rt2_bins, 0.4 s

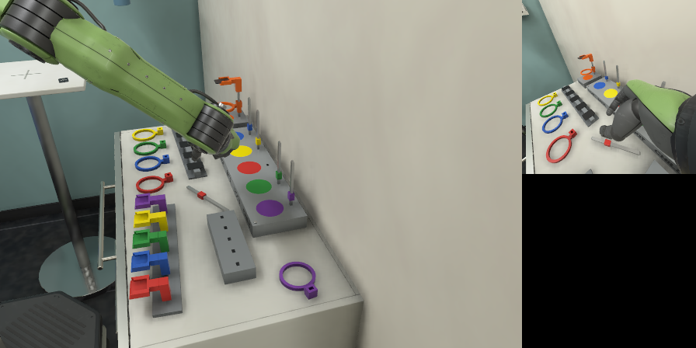R 293 -585 127, 10 62 -78, 98 -17 -1, 13, tips 15 27 124, 15 67 125, 6 44 74, -10 40 66. Base. Camera -359 -1097 602, 73 41 -54, 49 -87 0

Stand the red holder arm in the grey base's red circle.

0 127 129 106 128 128 128 220 128 128 128 128 128 128 128 128 128 128 128 128 128 128 128
